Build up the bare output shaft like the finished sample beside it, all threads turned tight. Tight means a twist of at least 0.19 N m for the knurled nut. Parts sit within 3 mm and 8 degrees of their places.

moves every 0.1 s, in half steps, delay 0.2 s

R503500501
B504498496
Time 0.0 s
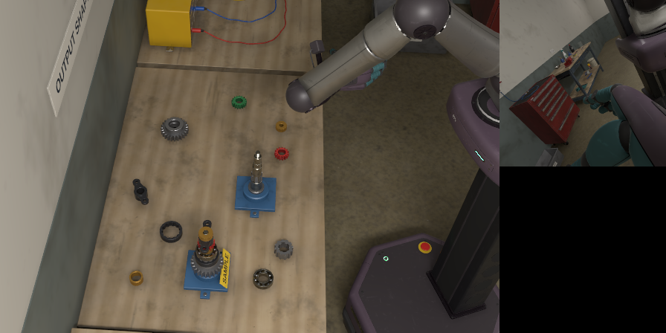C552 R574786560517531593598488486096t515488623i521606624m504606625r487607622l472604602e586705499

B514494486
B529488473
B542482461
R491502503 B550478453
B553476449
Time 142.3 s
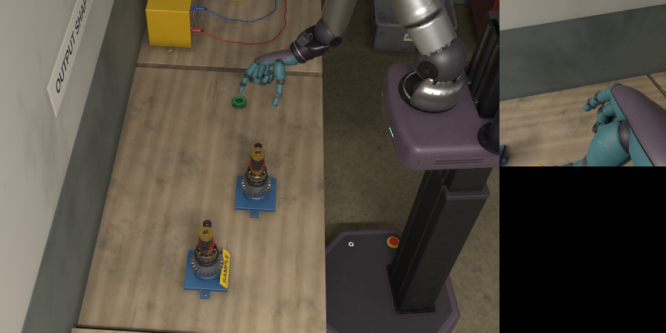C552 R515813551468574441413501549056t515498624i515595626m507544574r490540566l478539560e569691561

hold
hold
hold
hold
hold
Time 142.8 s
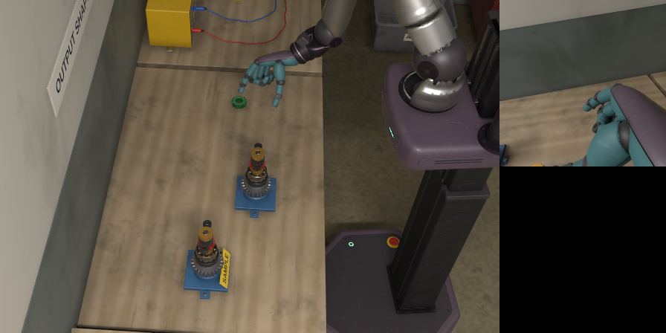C552 R515813550468574441413501549056t515498624i515595626m507544574r490540566l478539560e569691561

hold
hold
hold
hold
hold
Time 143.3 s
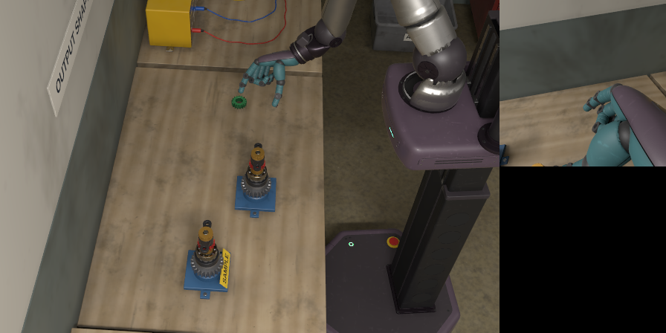C552 R515813550468574441413501549056t515498624i515595626m507544574r490540566l478539560e569691561

done
